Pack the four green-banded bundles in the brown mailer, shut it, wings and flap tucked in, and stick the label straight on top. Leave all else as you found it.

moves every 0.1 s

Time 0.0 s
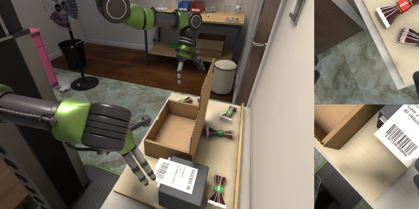C537 R487611331526595517550502413126t500425646i512574647m488574647e399535317 L541611454530595495422521441126t500575645i512426647m488426647e463530432

R499499500t500501500i500499500m500499500 L499499500t500499500i500501500m500501500
R501499497500501500500t500505500i500495500m500495500 L497497495500498500500t500491500i500509500m500509500
R503497493500503500500 L494494488499495499500t500488500i500512500m500512500
R507495487500506501500t500504501i500498501m500498501 L488491477498490498500t500489500i500511500m500511500
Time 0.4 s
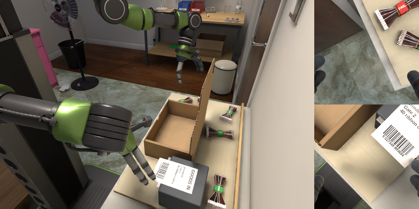C537 R488610330526595516548502412122t500430646i512569647m488569647e399535317 L540610452530595495424521438112t500565646i512436647m488436647e462531431

R511493481500509501500t500512503i500492502m500492502 L483488467497486498500t500489500i500511500m500511500
R516491476500512502500t500504501i500497501m500497501 L480485459497482497500t500489500i500511500m500511500
R518489472500514502500t500507501i500493501m500493501 L478483454496481497500t500489500i500511500m500511500
R520488469500515502500t500509501i500492501m500492501 L478483452496480497500t500489500i500511500m500511500
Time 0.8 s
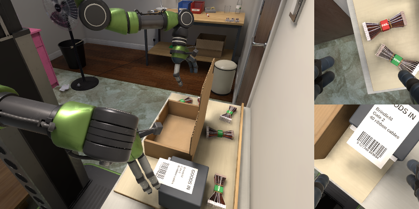C537 R493608323526596513537503407111t500437648i512564648m488564648e403535316 L535606440533594499438521425089t500554646i512448647m488448647e448534424

R522488467500516502500t500494498i500504498m500504498 L478484451496480497500t500489500i500511500m500511500
R523489467500516502500 L479486451497479497500t500489500i500511500m500511500
R524490467499516502500 L479487451497479497500t500489500i500511500m500511500
R524492467499515503500 L480488452496480497500t500489500i500512500m500512500
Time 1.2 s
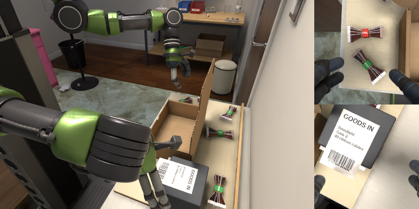C537 R502604310525597507516503401119t500431646i512567647m488567647e409534314 L527600421536593505463520409060t500539646i512462647m488462647e431535419

R525493468498515503500 L480490454495480497500t500489500i500511500m500511500
R526493468498515503500 L482493457495480496500t500492498i500506499m500506499
R527494469498516502500 L483495460494480496500t500496500i500503500m500503500
R527495468498516502500 L484496463494480495500t500493499i500505499m500505499
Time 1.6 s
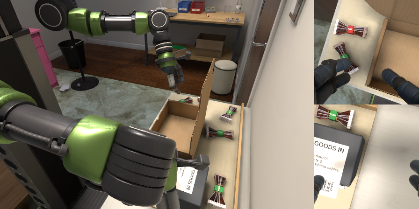C537 R512602299522598501497502400120t500431646i512568647m488568647e418532310 L521597405538592509487515402042t500530645i512470647m488470647e418533420

R527495469499516501500 L484498465493481495500t500486497i500511498m500511498
R528495469499515501500 L484500468493481495500t500497499i500503499m500503499
R528495469499515501500 L485501470493481495500t500505501i500498501m500498501
R527495470499515501500 L485503474493481496500
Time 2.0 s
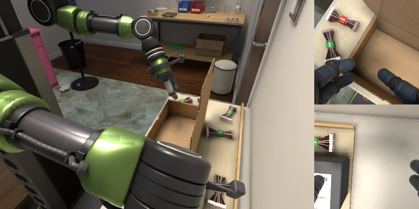C537 R522600288520598496479501402120t500431646i512568647m488568647e428529305 L516597394540591512511508401035t500526645i512474646m488474646e410531427

R524496472500514501500 L487504477493481496500
R519497477500512501500 L489505483494484497500
R515497482500509501500 L491504488496487497500i500499500m500499500
R509498489499506500500 L493503494497492498500
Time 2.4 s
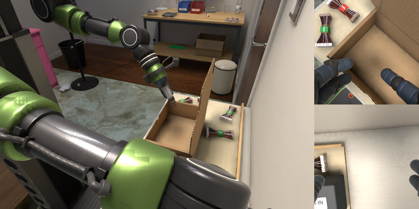C537 R529600279518598494465500406120t500431646i512568647m488568647e435525300 L513599388541590514530501405039t500529645i512472647m488472647e409529433

L496501497
hold
R499499500
hold
hold
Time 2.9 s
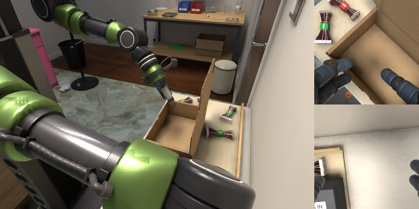C537 R530599279518598493464500407120t500431646i512568647m488568647e436525300 L512599388541590514532500405040t500529645i512472647m488472647e409529435

B500504500
B500515500
B499530500
B499543500
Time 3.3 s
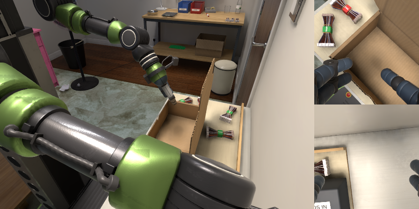C537 R531600282518598494464501407120t500431646i512568647m488568647e438525306 L514599391542590515532501405040t500529645i512472647m488472647e411529440

B499552501
B499557501
B499557500
B499551500
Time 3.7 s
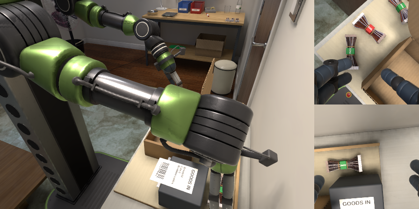C537 R540599307518598492464499407120t500431646i512568647m488568647e446525327 L523600416541590514532500405040t500529645i512472647m488472647e419529462

B499542500
B499529500
B500515500
hold
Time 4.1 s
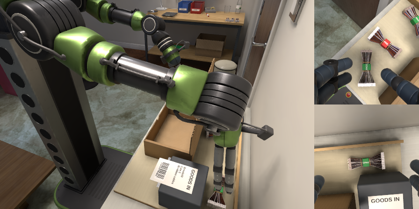C537 R545599319518598492464499407120t500431646i512568647m488568647e451525340 L527600428541590514532500405040t500529645i512472647m488472647e423529475

hold
hold
hold
L500500504500499500500
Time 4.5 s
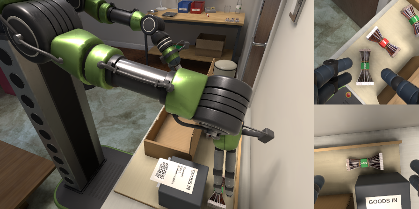C537 R544600318518598493464500407120t500431646i512568647m488568647e451525340 L527599427541590514532500405040t500529645i512472647m488472647e423529474

hold
hold
hold
hold
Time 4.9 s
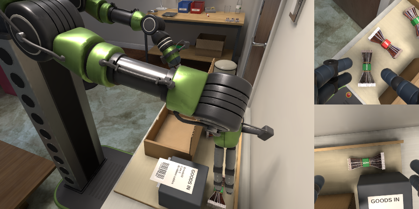C537 R545599319518598493464500407120t500431646i512568647m488568647e451525340 L527599428541590514533500406040t500529645i512472647m488472647e423529474

hold
R499499500 L499501500
R499498501e499505500 L499504501e501505500
Re498511501 L499509501e500510500
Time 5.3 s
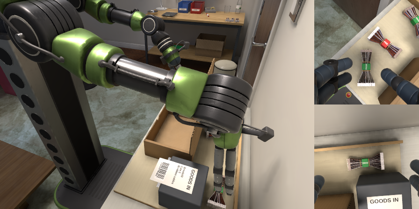C537 R545599318518598493464500407120t500431646i512568647m488568647e451525340 L527600427541590515533500406040t500529645i512472647m488472647e423529474

Re498517501 L499514501e500515500
Re498520501 L499517500e500519500
Re498522501 L499520500e501521500
Re498524501 L499522500e501523500
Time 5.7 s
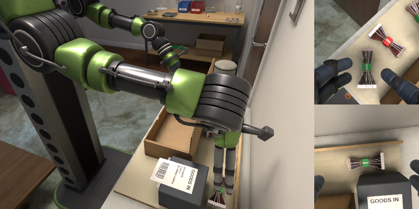C537 R545599319518598493464500407120t500431646i512568647m488568647e450532340 L527605428541590515533500406040t500529645i512472647m488472647e423535474

Re498524501 L499522500e500524500
Re499524500 L499522501e500523500
Re500521500 L499520501e500521499
Re501518500 L499517501e501518499
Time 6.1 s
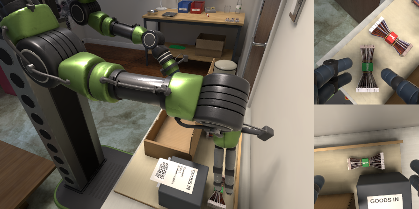C537 R544599319518598493464500407120t500431646i512568647m488568647e449540341 L527613428541590515533500406040t500529645i512472647m488472647e423543474

R499500500e501513500 L500513500e501514499
Re501508499 L500508500e501509500
hold
hold
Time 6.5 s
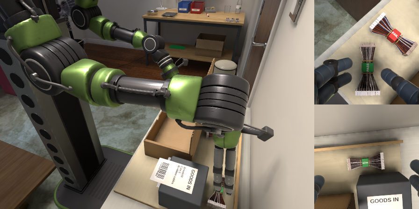C537 R544599318518598493464500407120t500431646i512568647m488568647e449544341 L527617428541590515533500406040t500529645i512472647m488472647e423547474

hold
R499501501 L500507499500498500500
R499503501 L501515499500496500500
R499508501500499500500 L502521498500495500500
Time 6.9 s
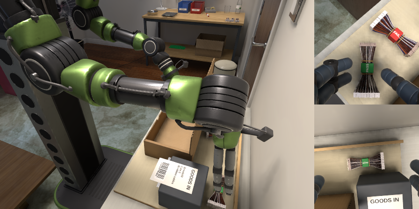C537 R544600319518598493464500407120t500431646i512568647m488568647e449544341 L528620427541590516536500407040t500529645i512472647m488472647e424548474

R499512501 L502524499
R500517502500498500500 L503523500500498499500
R499521502500498500500 L503520501t500496500i500505500m500505500
R499525502500497500500 L501514502t500495500
